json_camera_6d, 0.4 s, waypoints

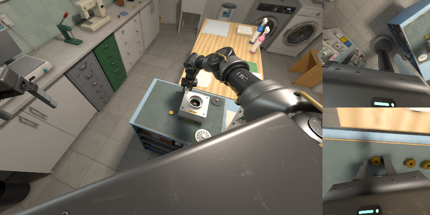R 204 -133 927, 0 53 85, 100 6 -4, 40. L -386 6 338, 0 53 85, 94 -29 18, 110. Base. Head -20 58. Camera 743, 0 -53 -85
{"right": {"position": [0.204, -0.133, 0.927], "rotation": [0.075, -0.844, 0.531, 0.997, 0.063, -0.040], "gripper": 0.040}, "left": {"position": [-0.386, 0.006, 0.338], "rotation": [-0.340, -0.797, 0.498, 0.940, -0.289, 0.180], "gripper": 0.110}, "base": [0.000, 0.000, 0.000], "head": [-0.347, 1.012]}

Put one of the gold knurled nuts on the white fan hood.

{"right": {"position": [0.203, -0.133, 0.927], "rotation": [0.090, -0.844, 0.529, 0.996, 0.076, -0.048], "gripper": 0.000}, "left": {"position": [-0.386, 0.006, 0.338], "rotation": [-0.340, -0.798, 0.498, 0.941, -0.288, 0.180], "gripper": 0.110}, "base": [0.000, 0.000, -0.001], "head": [-0.345, 1.012]}
